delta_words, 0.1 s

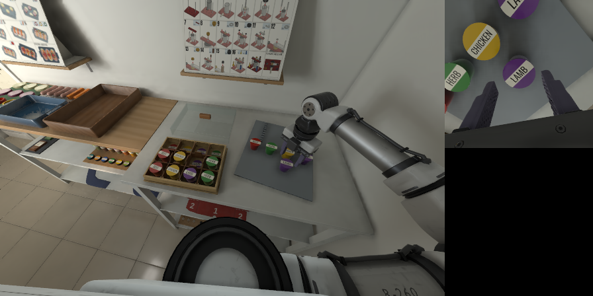R 257 449 341, 1 100 0, 56 0 -83, 58. Base. Camera 535, 0 76 65, 100 0 0

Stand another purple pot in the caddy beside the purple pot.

R down 19 near 1 tipaway 0
